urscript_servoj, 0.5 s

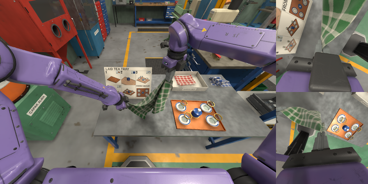R joints 138 35 62 97 88 110 -19, 483 -157 1227, 3 -5 -100, 57 -82 6, 2. L joints 147 6 23 124 -43 -6 -19, 460 72 1009, 31 -31 -90, -94 -26 -23, 6. Torso joints 829. Base. Head 0 50. Camera 127 0 1541, 64 0 -77, 0 -100 0
servoj([2.4040, 0.6184, 1.0802, 1.6879, 1.5404, 1.9257, -0.3313]) # right
rq_move(249) # right
servoj([2.5576, 0.1097, 0.3956, 2.1664, -0.7577, -0.1028, -0.3337]) # left
rq_move(238) # left
set_torso([0.829])
set_base([0.000, 0.000, 0.0000])
set_head([0.0025, 0.8721])

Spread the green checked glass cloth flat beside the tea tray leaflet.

servoj([2.3250, 0.6539, 1.0587, 1.6614, 1.5441, 1.8485, -0.7901]) # right
rq_move(241) # right
servoj([2.5638, 0.3162, 0.5106, 2.0056, -0.5541, -0.7592, -0.4318]) # left
rq_move(254) # left
